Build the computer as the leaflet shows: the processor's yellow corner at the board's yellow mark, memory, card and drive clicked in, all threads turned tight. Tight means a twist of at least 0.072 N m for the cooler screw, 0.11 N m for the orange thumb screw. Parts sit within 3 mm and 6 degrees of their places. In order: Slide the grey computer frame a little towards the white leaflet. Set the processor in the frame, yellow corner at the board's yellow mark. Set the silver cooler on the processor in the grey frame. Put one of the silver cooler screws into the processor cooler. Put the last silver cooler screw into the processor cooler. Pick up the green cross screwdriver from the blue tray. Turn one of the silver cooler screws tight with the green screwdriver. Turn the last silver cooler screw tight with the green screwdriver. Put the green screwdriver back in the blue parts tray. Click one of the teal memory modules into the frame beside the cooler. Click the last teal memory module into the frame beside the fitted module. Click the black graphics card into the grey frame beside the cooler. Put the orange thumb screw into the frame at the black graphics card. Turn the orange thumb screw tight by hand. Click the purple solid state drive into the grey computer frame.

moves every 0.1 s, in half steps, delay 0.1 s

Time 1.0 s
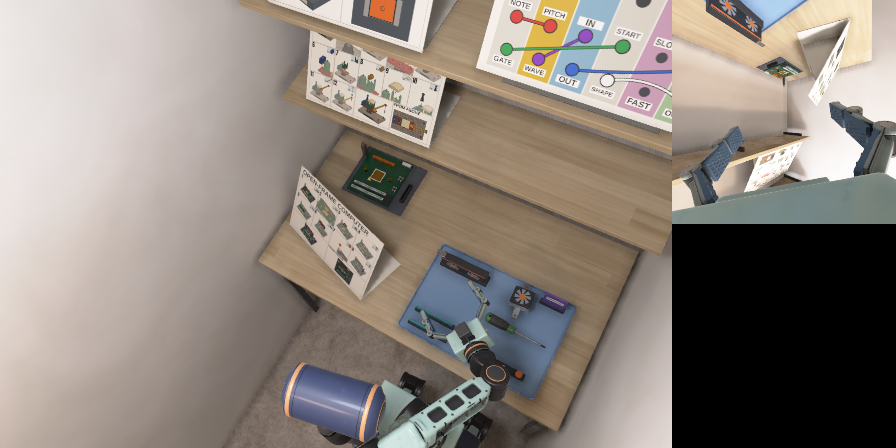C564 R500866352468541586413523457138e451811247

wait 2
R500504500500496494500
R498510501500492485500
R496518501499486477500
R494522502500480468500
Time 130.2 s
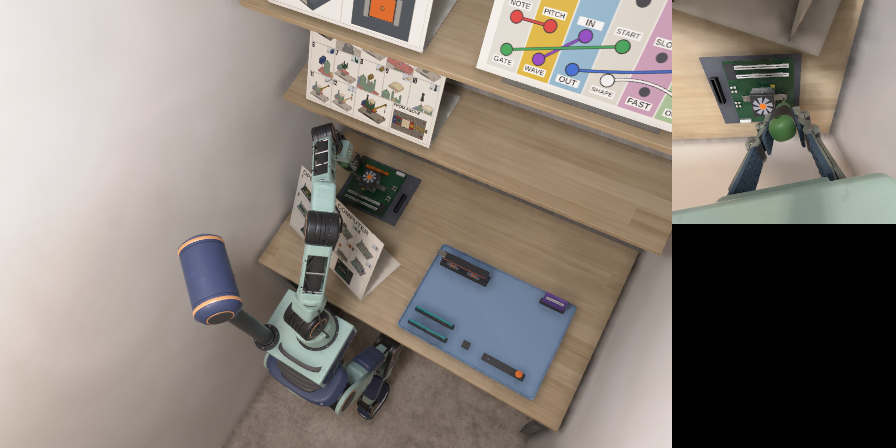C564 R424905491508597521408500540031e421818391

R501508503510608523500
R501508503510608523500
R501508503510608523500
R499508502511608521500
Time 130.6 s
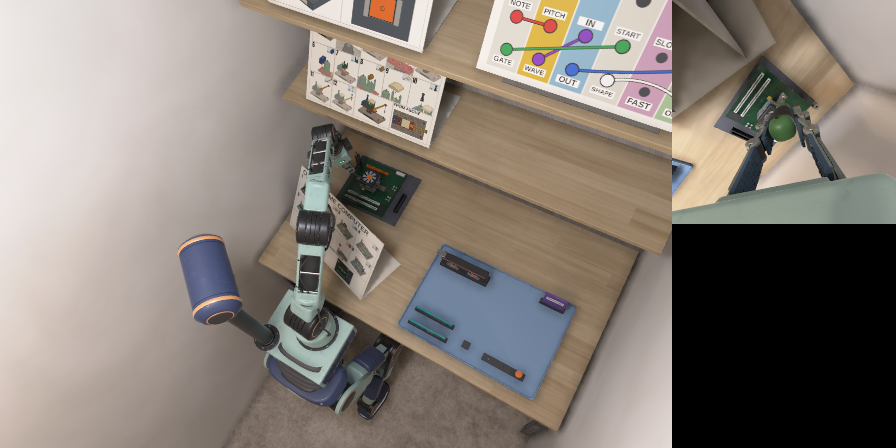C564 R424905491509597521469483593031e416817391

R500508500510608523500
R499508502510610523500
R500508500510612523500
R499508502510608523500
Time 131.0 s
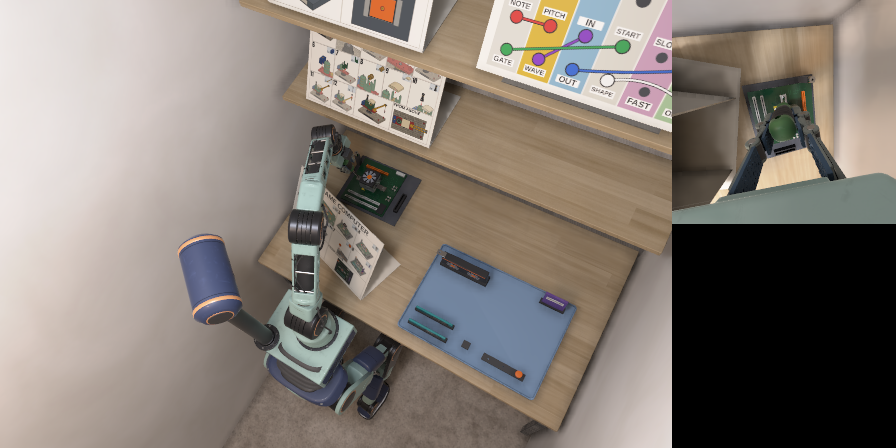C564 R424906491509597521550477584031e411815391

R500508500510610525500
R499508502510610525500
R499508502510610525500
R499506502510608525500
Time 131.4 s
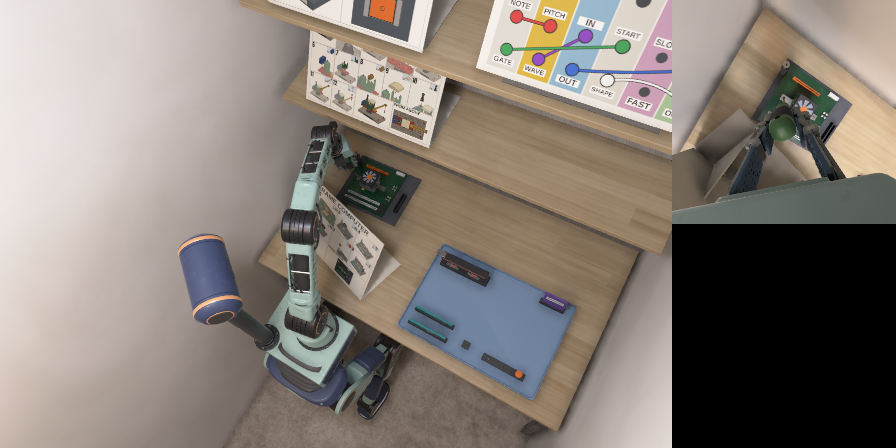C564 R424906491510597521597487518031e407815392

R497506501510608525500
R497506501510610523500
R496506500510610523500
R497506501512608526500
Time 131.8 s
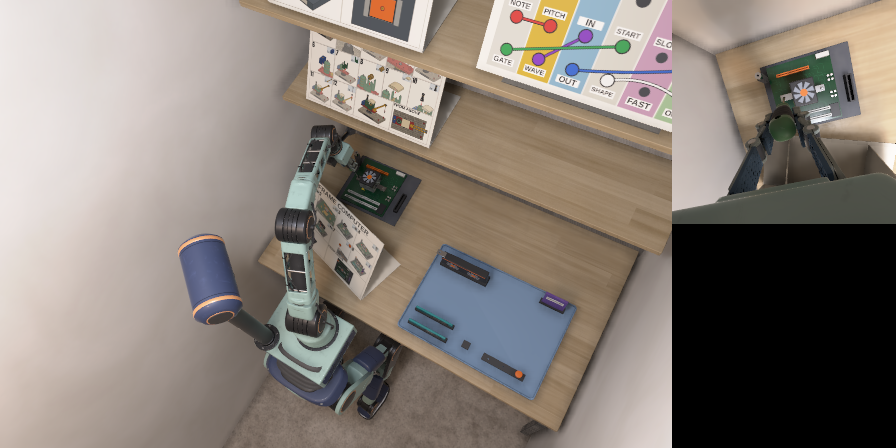C564 R424906491510597520580504440031e403815393

R497504501512606526500
R497504503512606526500
R497504503512610524500
R499504504512608524500
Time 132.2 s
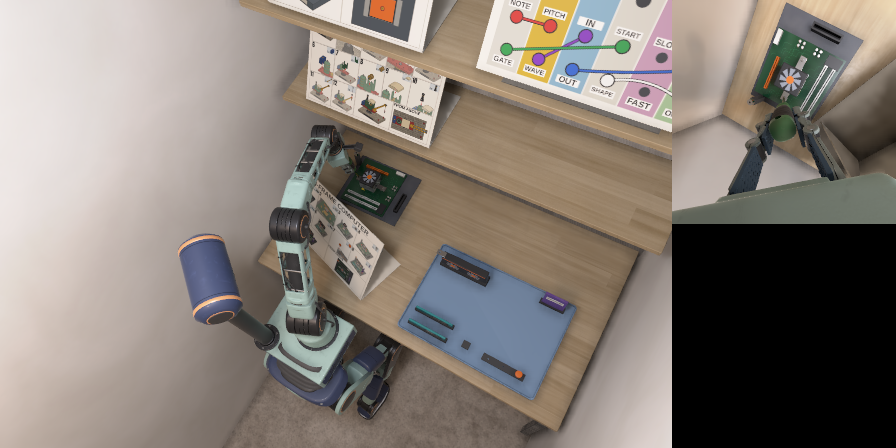C564 R424906491510598520509519402031e400815394

R499504502512606524500
R499504502512608524500
R499506502510610523500
R499506502510608523500
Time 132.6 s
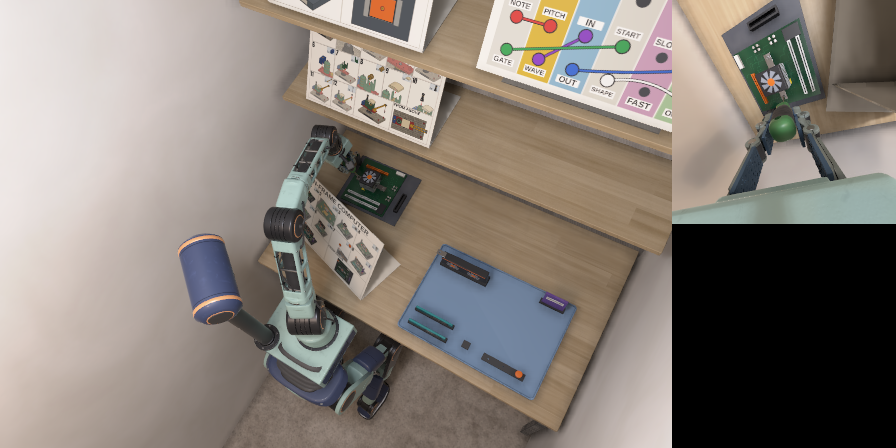C564 R424906491509597521432521430031e396815394

R499506502510610525500
R497506501509600523500
R497506501505562515500
R496506500502522507500
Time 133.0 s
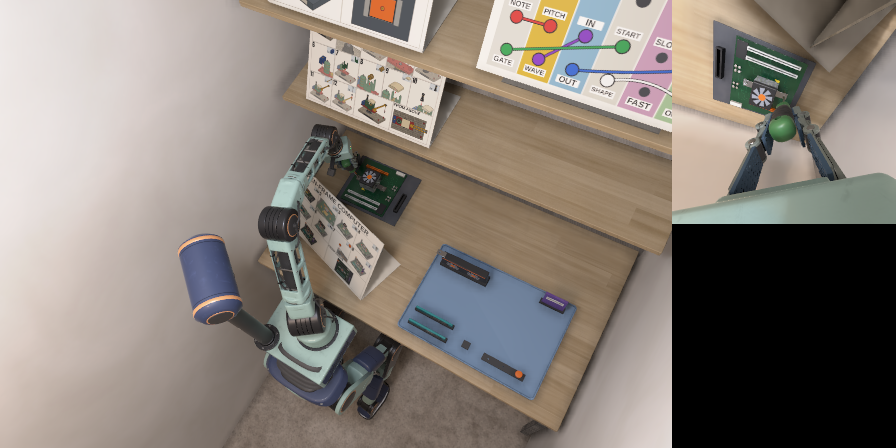C564 R425906492510597521400510502031e392816395

hold
hold
hold
R497492497
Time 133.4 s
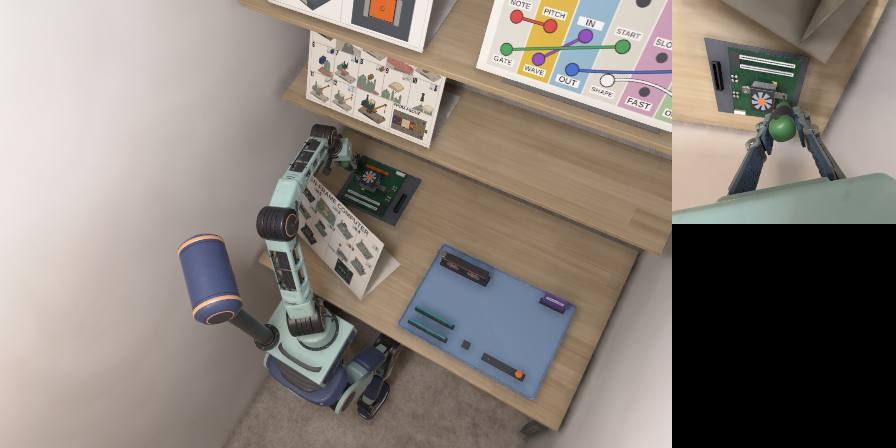C564 R424906492510597520401508512031e392816396

R495482496499492502500
R493478495497454492500
R493478495494412483500
R497492497491394479500
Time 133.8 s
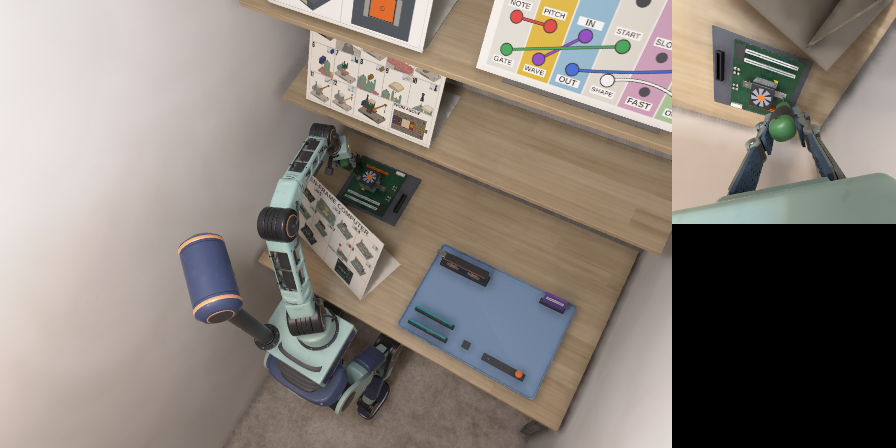C564 R423903491510597521402512487031e392815394

R497504501489392479500
R496502499490392477500
R497500497490390477500
R499500497491392477500
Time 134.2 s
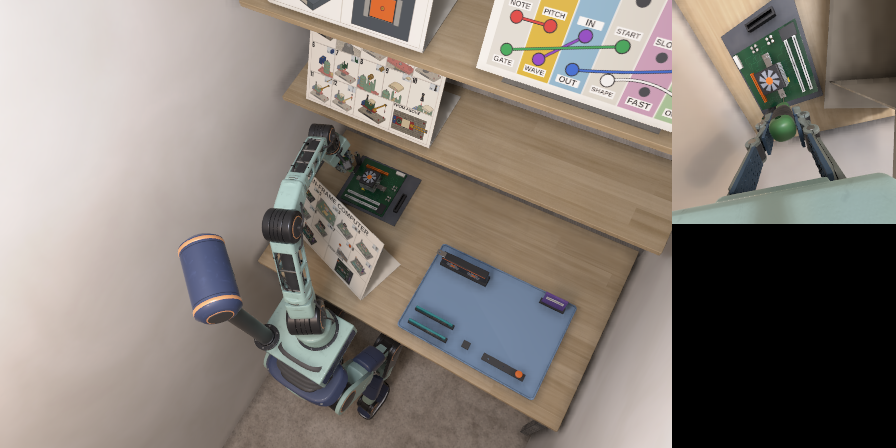C564 R423903491509597520446522418031e396814393

R501500498491392477500
R500500496490392477500
R499500497490390477500
R501500498490388477500
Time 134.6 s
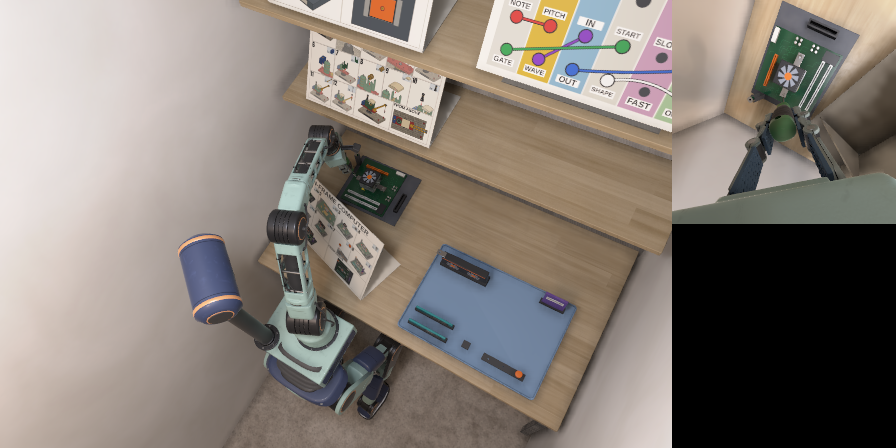C564 R423904490509597520527517405031e399814392

R501500496490390477500
R503500497490390477500
R503500497490390477500
R503500499490390477500
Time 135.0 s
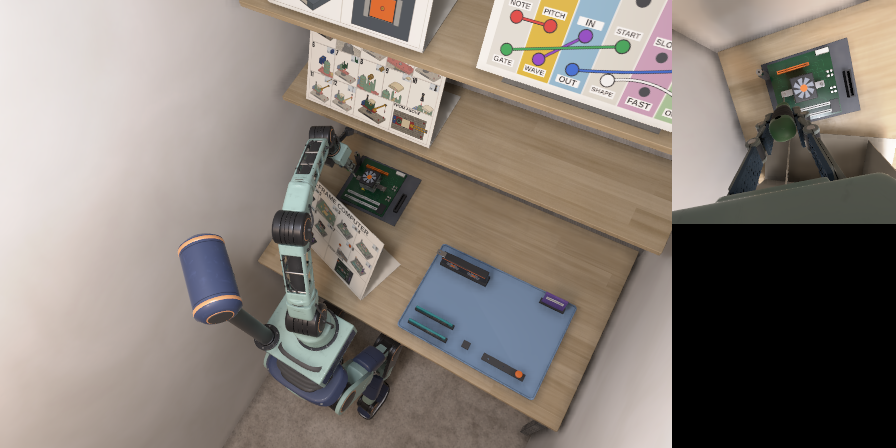C564 R423904489509597521590501457031e402814390

R503500499490390477500
R504500500490392477500
R504500500490392477500
R502498501490390477500
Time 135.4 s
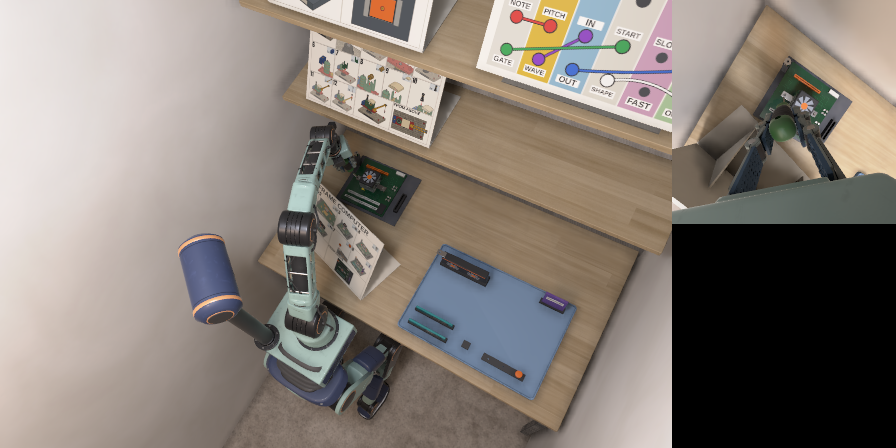C564 R424904489509597520591484538031e406814390

R504498501490390477500
R504500501490390477500
R501500503491400479500
R499500502494438487500
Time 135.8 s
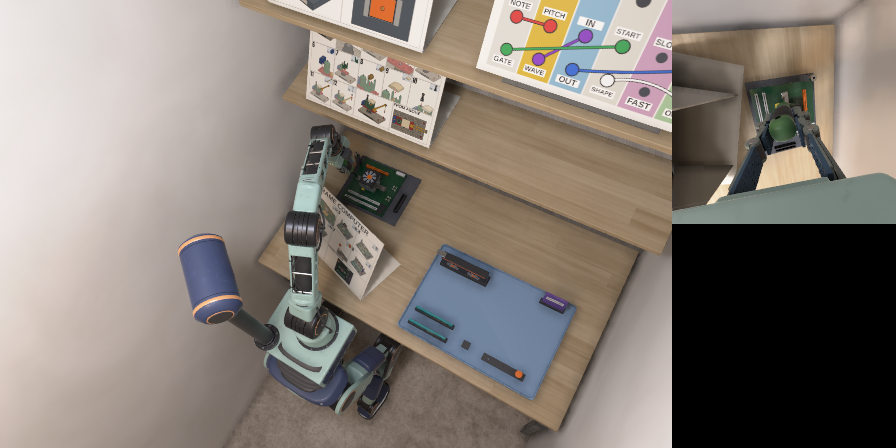C564 R424903490509598520529478593031e410814390

R500500500500478496500
hold
R500498500500500500500
hold
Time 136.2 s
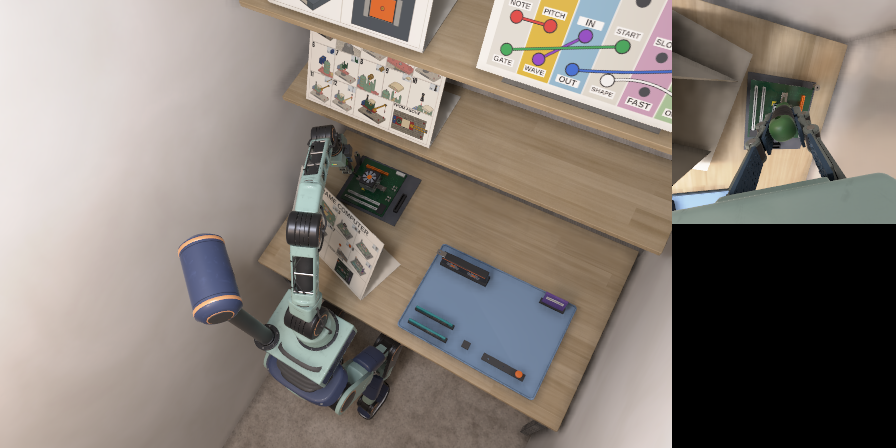C564 R424903490509597521510478597031e411814389

hold
hold
R501502503
R502506505
R502504505
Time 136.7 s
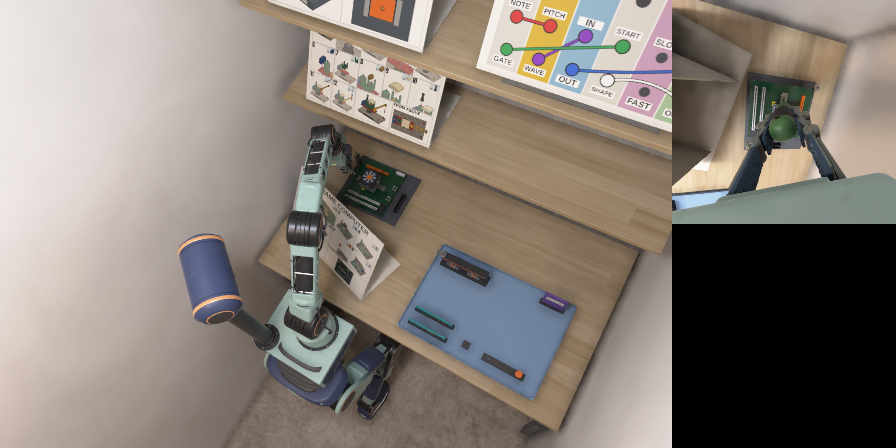C564 R424904490509597521510479597031e411815390

hold
hold
hold
R502506501
R502510501
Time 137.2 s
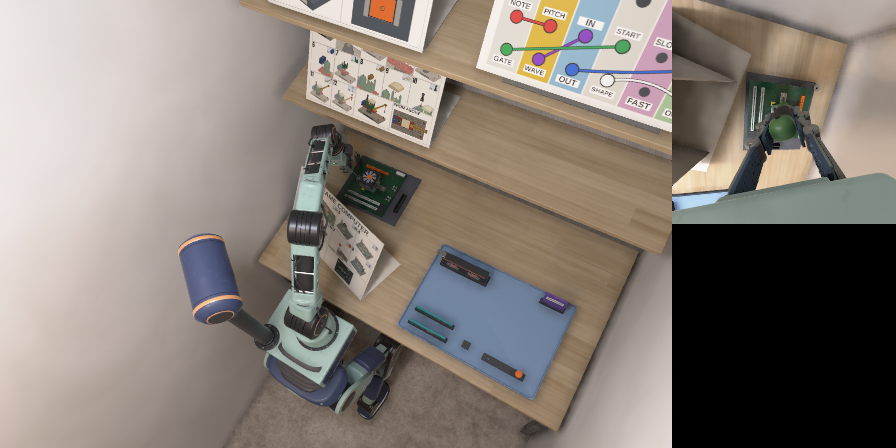C564 R425904491509597521510478597031e411815390

R502510501
R501510503
R501510503
hold
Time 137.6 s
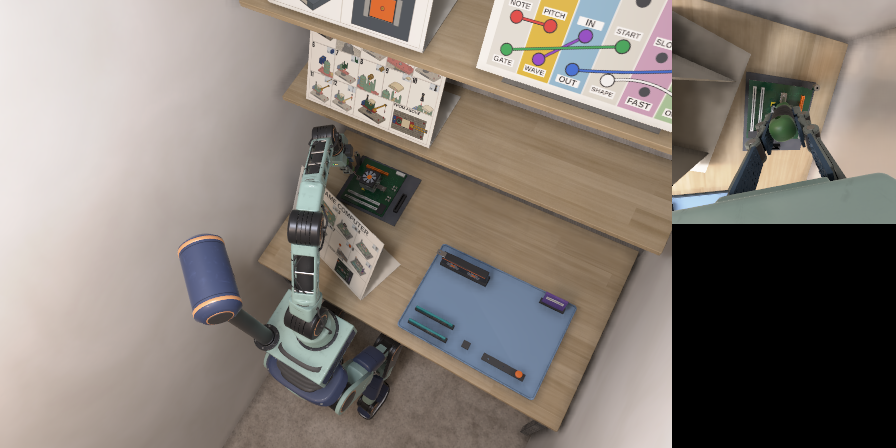C564 R425905491509597521510478597031e412815391

hold
R502506501
R504498500
R502498501
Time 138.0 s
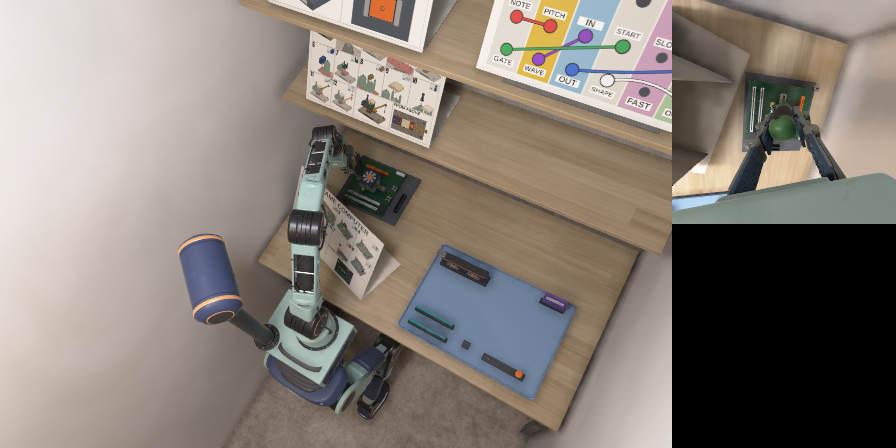C564 R425906491509597521510478597031e412815391

R499498502
R496498500
R496498500
R496500499
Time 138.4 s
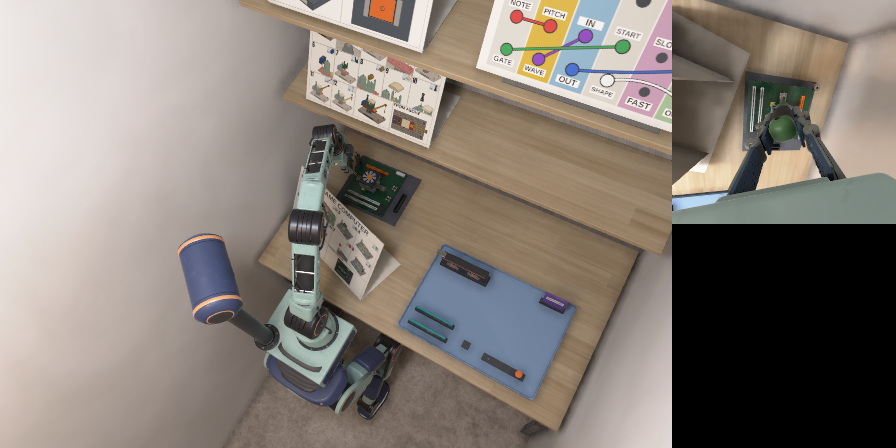C564 R425906491509597520510479597031e412816391

R497500497
R500500496
R503500497
R503502499
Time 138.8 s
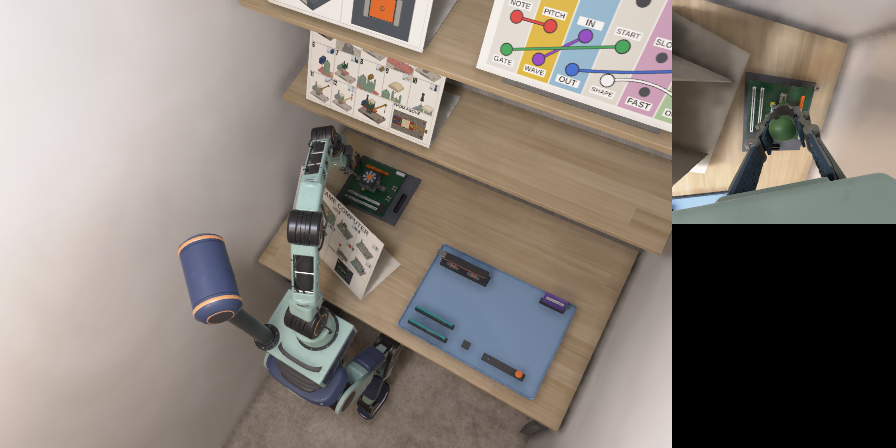C564 R425906491510597521510478597031e411815390

R501504503
hold
hold
hold
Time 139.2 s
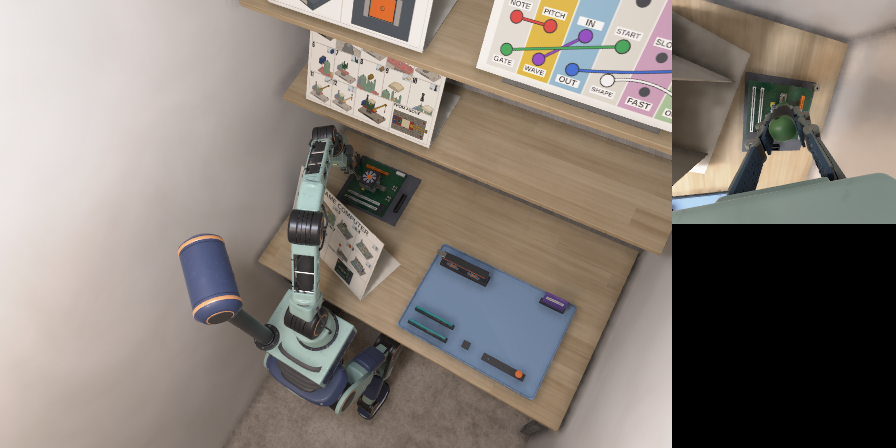C564 R425906491509597521510478597031e412815391

R502506501
R502510501
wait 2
R501510503503546510500
R500508500507592520500
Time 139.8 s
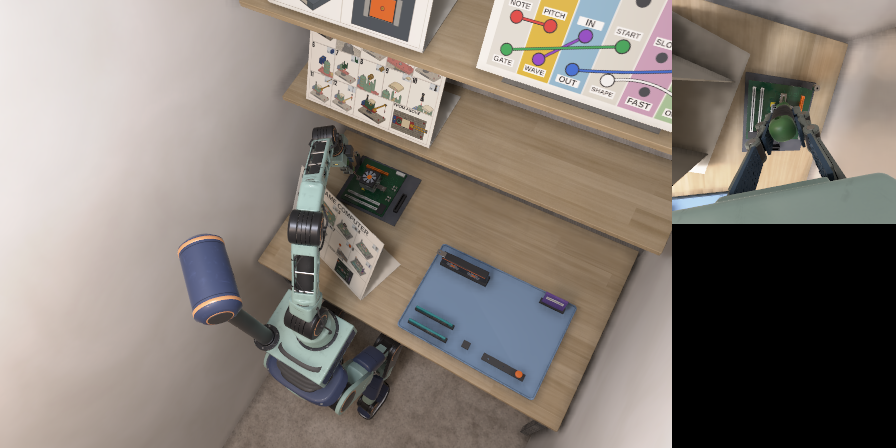C564 R425906491509597521510478597031e412815391

R500508500510608523500
R500508500510612523500
R499506502510614525500
R497506501510610525500
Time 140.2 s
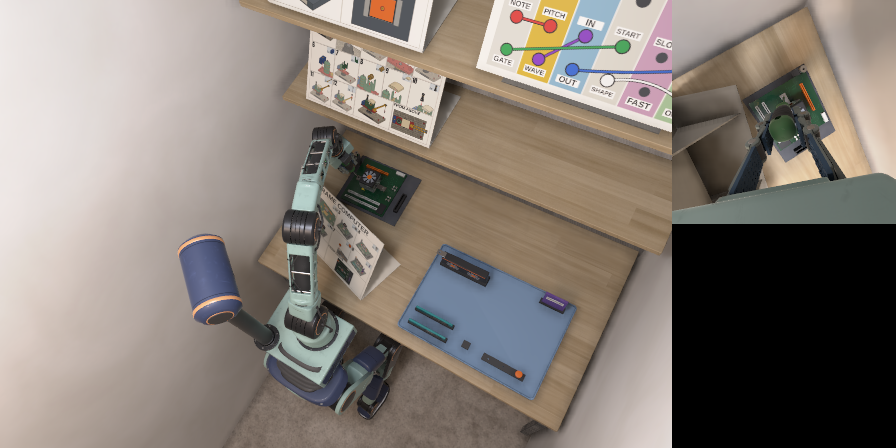C564 R425906491509597521577480560031e408815391

R496508499510612523500
R496508500510610523500
R497506501510612525500
R497506503509612527500
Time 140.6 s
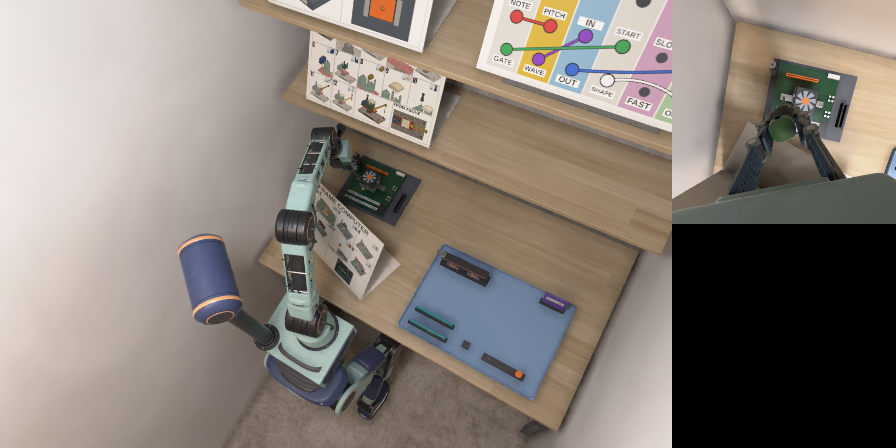C564 R424906490510597521598494482031e404814392

R495506502510612525500
R495506502510614525500
R497506503510610525500
R499506504510612525500
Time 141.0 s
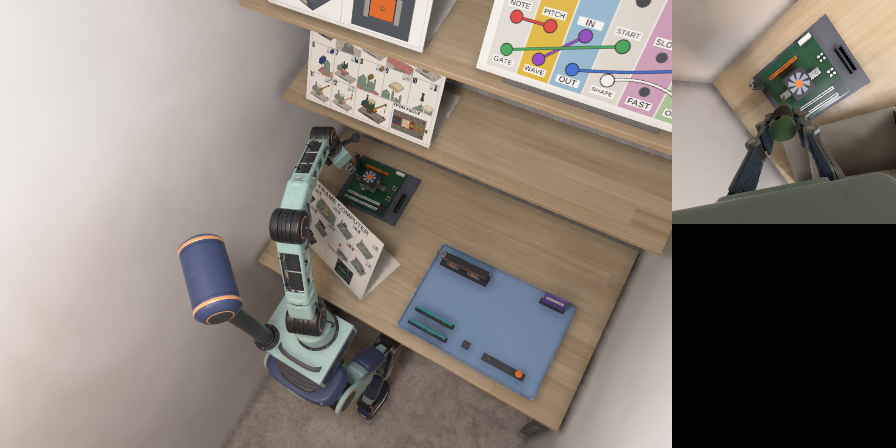C564 R424906491510597521551513415031e400814393

R498506506510612525500
R499506504510604523500
R499506502505564515500
R497506501502524507500
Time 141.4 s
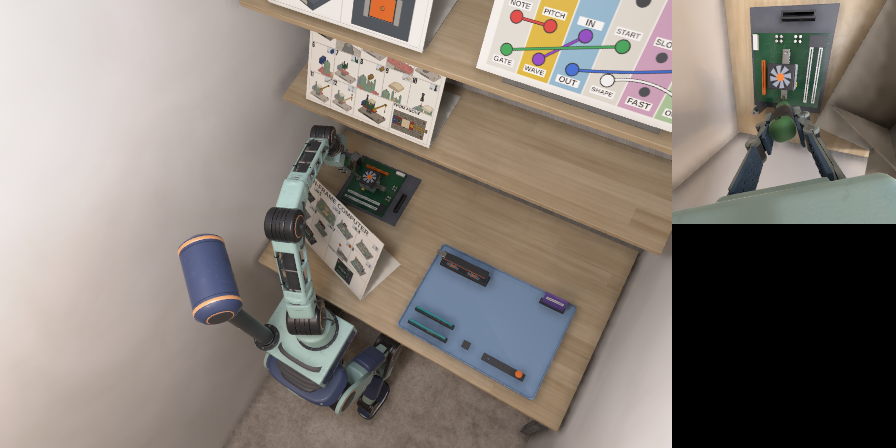C564 R424906491509597521471523407031e397815394

hold
hold
R501506503501532509500
R503506503505564515500
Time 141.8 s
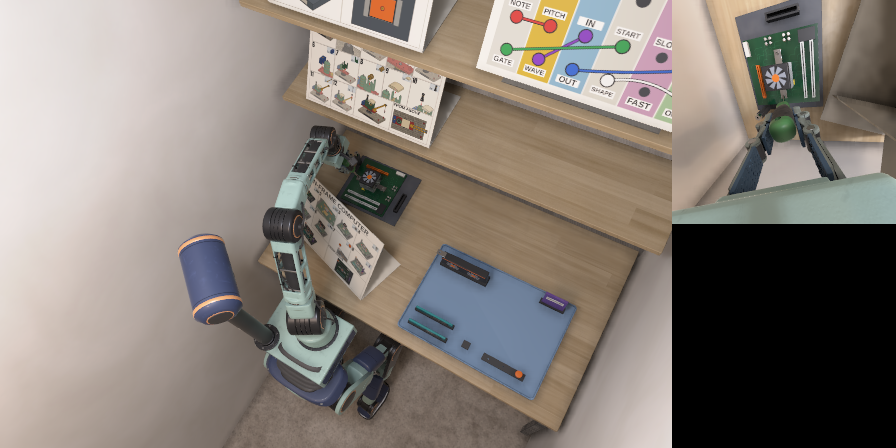C564 R423906492509597521461523411031e396815394

R503506503506576517500
R503506503505572515500
R503506503503546510500
hold
